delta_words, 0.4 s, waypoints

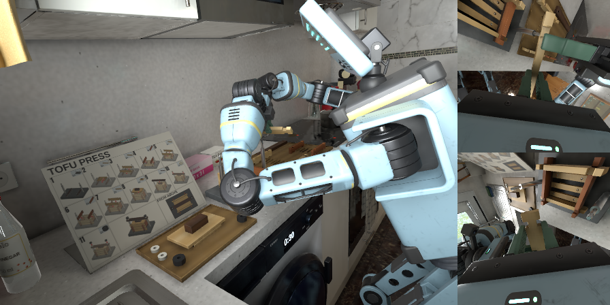R 71 220 1003, -35 70 -62, 34 71 62, 31. L 118 216 956, 35 69 63, 34 -72 60, 11. Base. Camera 459, -3 29 96, 99 11 0

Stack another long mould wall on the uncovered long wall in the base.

R right 1 up 3 away 2 tipaway 0 open 13 L right 0 tipright 1 close 11 B500500500
